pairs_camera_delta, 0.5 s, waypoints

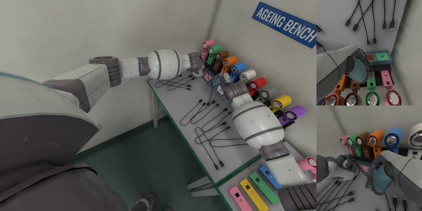R 331 -152 876, -47 -3 88, 74 -56 38, 0, tips 25 47 133, 30 62 135, 9 56 79. L 313 -290 939, 60 -61 52, -11 -71 -70, 0, tips 21 -47 153, 26 -68 154, 9 -55 79. Base. Camera 743, 0 -57 -82

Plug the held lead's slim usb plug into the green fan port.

R: position x=-1 y=+1 z=-1 grip=+1 thumb thumb_x=+0 thumb_y=+10 thumb_z=-5 index index_x=+0 index_y=-9 index_z=-6 middle middle_x=+0 middle_y=+0 middle_z=+0 | L: position x=+8 y=-2 z=+2 rotation rx=-0.1 ry=-0.1 rz=-0.1 thumb thumb_x=+4 thumb_y=-16 thumb_z=-5 index index_x=+1 index_y=+14 index_z=-5 middle middle_x=+0 middle_y=-1 middle_z=+0 | base forward=+0 left=+0 turn_left=+0.0
